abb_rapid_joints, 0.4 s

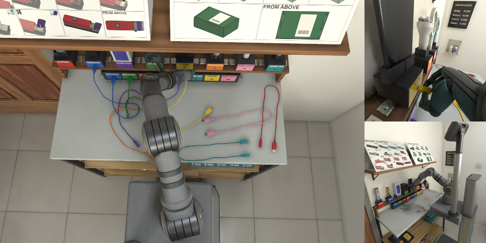R joints -15 44 1 93 105 -52 -5, 605 -1 125, 61 -7 -79, -4 -100 6, 1, tips 10 30 89, 15 49 93, 5 37 53. Torso joints 578. Base. Camera 86 -4 1145, 29 1 -96, 2 -100 0
MoveAbsJ [-14.5,44.0,1.1,93.2,104.7,-52.0,-5.3], vmax, fine, tool0;
g_MoveTo 1.0;
Set_thumb [10.0,29.8,88.9];
Set_index [15.0,49.2,92.9];
Set_middle [5.5,37.5,52.8];
Set_torso [578.2];
Set_base [0.0,0.0,0.0];

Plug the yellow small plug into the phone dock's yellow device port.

MoveAbsJ [-11.3,37.3,-1.9,104.0,87.5,-32.6,-1.1], vmax, fine, tool0;
g_MoveTo 0.0;
Set_thumb [17.2,50.9,74.4];
Set_index [20.7,26.1,73.7];
